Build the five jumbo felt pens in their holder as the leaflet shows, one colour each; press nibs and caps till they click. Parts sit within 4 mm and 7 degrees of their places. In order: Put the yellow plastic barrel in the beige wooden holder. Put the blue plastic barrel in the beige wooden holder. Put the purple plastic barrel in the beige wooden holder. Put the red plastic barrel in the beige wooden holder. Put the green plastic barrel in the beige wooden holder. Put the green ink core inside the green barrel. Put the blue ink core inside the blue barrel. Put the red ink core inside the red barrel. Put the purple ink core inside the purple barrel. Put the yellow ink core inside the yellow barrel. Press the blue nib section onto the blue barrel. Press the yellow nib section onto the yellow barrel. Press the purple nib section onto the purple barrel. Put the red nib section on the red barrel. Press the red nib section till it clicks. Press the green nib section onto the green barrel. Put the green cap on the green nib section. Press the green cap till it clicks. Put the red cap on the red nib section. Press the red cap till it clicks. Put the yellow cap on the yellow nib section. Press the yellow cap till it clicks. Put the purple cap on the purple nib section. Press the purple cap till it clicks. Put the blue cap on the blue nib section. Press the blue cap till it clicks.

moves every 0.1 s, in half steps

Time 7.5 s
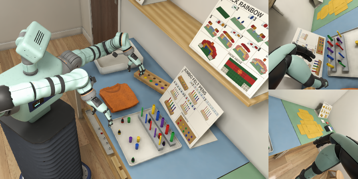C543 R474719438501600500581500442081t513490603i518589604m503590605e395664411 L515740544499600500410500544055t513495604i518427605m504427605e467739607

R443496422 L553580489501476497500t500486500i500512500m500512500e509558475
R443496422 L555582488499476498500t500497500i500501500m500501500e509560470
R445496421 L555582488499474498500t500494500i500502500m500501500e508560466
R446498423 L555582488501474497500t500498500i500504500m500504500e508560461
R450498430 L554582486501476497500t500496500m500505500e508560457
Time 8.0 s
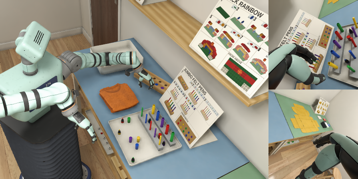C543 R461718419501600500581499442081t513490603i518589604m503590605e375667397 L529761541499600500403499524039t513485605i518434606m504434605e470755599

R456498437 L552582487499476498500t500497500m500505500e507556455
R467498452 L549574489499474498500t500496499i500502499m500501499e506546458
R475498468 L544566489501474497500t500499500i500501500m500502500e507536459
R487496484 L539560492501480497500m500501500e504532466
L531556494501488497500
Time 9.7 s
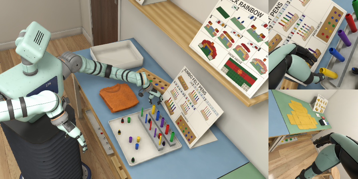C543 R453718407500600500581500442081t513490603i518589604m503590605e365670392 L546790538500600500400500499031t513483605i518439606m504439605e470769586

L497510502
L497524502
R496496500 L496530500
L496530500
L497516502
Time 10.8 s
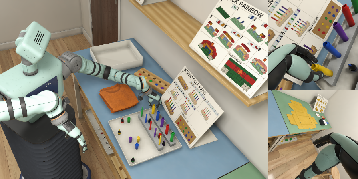C543 R453718407500600500581500442081t513490603i518589604m503590605e365670392 L546798538500600500400500499024t513478605i518442606m504441606e468772586

Lt500494500i500503501m500503501
Lt501494500m500503501
L497496499i500503500m500503500
Lt500498500i500504500m500505499
Li500504500m500505499
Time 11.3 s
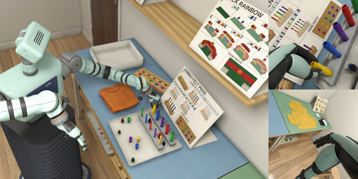C543 R453718407500600500581500442081t513490603i518589604m503590605e365670392 L546798538500600500400500499014t514472605i518445606m504446606e468772586

Lt500498500
Lt500497499i500505499m500504499
Lt499497499i500505499
Lt499498499m500504499
L497494499t499497499m500505498
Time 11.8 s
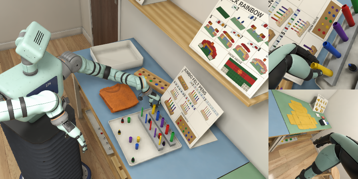C543 R453718407500600500581500442081t513490603i518589604m503590605e365670392 L546798538500600500400500499012t513473605i518448606m504450606e468772586

L497486499t500495499m500505498
L498474501
L498462501
L497456499
L497462499
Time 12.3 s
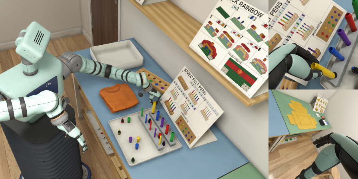C543 R453718407500600500581500442081t513490603i518589604m503590605e365670392 L546790538500600500400500499012t513474605i518448606m503451605e470770586

L498470501
L497482499
hold
hold
L498492513500498500500
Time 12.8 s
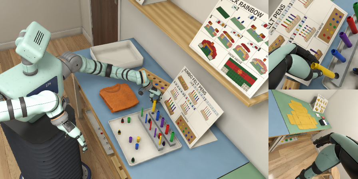C543 R453718407500600500581500442081t513490603i518589604m503590605e365670392 L546787538500600500400500499012t513474605i518448606m503451605e471768586

L496490530500496500500
L494490551500494500500
L495490574502492499500
L494490588502490499500
L493490595500490500500
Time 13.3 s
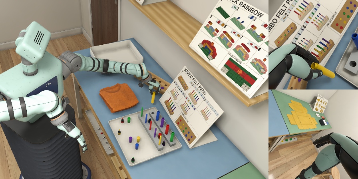C543 R453718407500600500581500442081t513490603i518589604m503590605e364670392 L545785557500600500400500492012t513474605i518448606m503451605e465766595

L495488599500488500500
L495488599500488500500
L493490598502488499500e468496525
L493490598503488501500
L494490597503488501500
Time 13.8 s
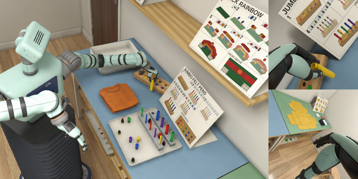C543 R453718407500600500581500442081t513490603i518589604m503590605e365670392 L544783585500600499402500481012t513474605i518448606m503451605e456763604

L494488600502488499500
L494488600500488500500
L494490600500488500500
L494488597502490499500
L495488594503490501500
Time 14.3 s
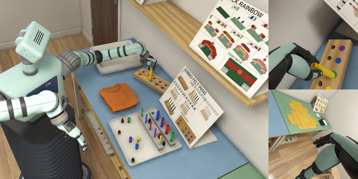C543 R453718407500600500581500442081t513490603i518589604m503590605e365670392 L543781610500600499404500472012t513474605i518448606m503451605e451760609

L494494584503488501500
L495500569502488499500
L497508548
L498514529
L495510512
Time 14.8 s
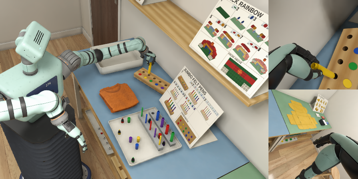C543 R453718407500600500581500442081t513490603i518589604m503590605e365670392 L543783627500600499406500465012t513474605i518448606m503451605e450758610

L497500502
hold
hold
L499508498
L499518498
L499518498
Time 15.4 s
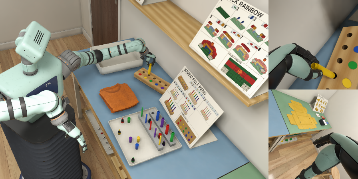C543 R453718407500600500581500442081t513490603i518589604m503590605e365670392 L543786627500600500406500465012t513474605i518448606m503451605e450759609

L499512498
L497510499
L497508499
hold
L497498499
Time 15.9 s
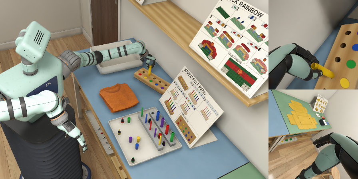C543 R453718407500600500581500442081t513490603i518589604m503590605e365670392 L543789627500600500406500465012t513474605i518448606m503451605e450760609

hold
hold
L494508501
L492518502
L493522504
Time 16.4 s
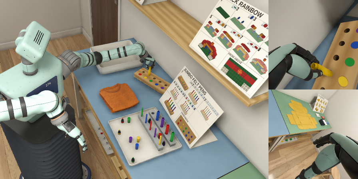C543 R453718407500600500581500442081t513490603i518589604m503590605e365670392 L542792627500600500406500465012t513474605i518448606m503451605e449762608

L495520503
L496510500
hold
hold
hold
Lt500499500i500501500m500499500
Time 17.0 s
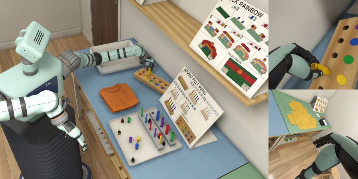C543 R453718407500600500581500442081t513490603i518589604m503590605e365670392 L542795628500600500406500465012t513474605i518448606m503451605e448763608

Lt500499500i500501500m500501500
Lt500501500i500499500m500499500
L498492501t500501500i500498500m500499500
L498480501t500502500i500497500m500497500
L498464497t500503500i500497500m500497500e505494502
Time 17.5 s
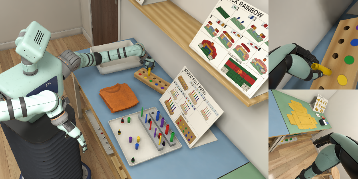C543 R453718407500600500581500442081t513490603i518589604m503590605e365670392 L542794628500600500406500465015t512476605i519446607m503449605e449762608

L498450480t500507499i500492499m500491500
L501446461i499492499m500491500
L504462436500506500500i499494499
L505486417500514500500i499498500
L506496408500516500500
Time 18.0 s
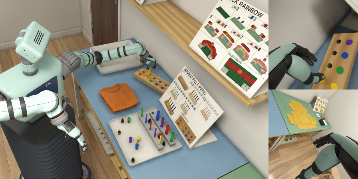C543 R453718407500600500581500442081t513490603i518589604m503590605e365670392 L543784617500600500405500468031t512482604i518438605m503440605e450761608

L506498400498514501500
L507498398498512501500
L507498398499512498500
L506498400497512499500
L506498400498514501500e532512471
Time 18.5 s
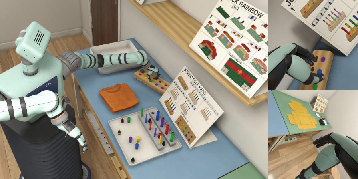C543 R453718407500600500581500442081t513490603i518589604m503590605e365670392 L546785589500600501402500480031t512483604i517439606m503439606e455764604

L507498398498514501500
L507498398497512499500
L506496400499512498500
L506496400500514500500
L506498400500512500500
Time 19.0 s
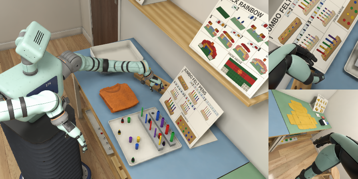C543 R453718407500600500581500442081t513490603i518589604m503590605e365670392 L548785559500600501400500493031t512483604i517439606m503439606e466766594

L506498400497512499500
L506496400497514499500
L506496403500512500500
L505500417500512500500
L503504432497512499500
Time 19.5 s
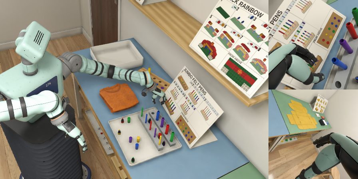C543 R453718407500600500581500442081t513490603i518589604m503590605e365670392 L551786532500600501400500505031t512483604i517439606m503439606e476767580

L502512453
L499516473
L498510488
L498502497
hold
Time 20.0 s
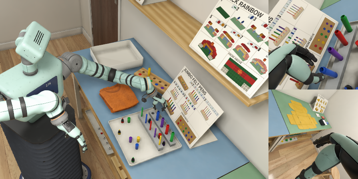C543 R453718407500600500581500442081t513490603i518589604m503590605e364670392 L551790525500600500400500508031t512483604i517439606m503439606e477769576

hold
L497512502
L497528502
L498532501
L498528501
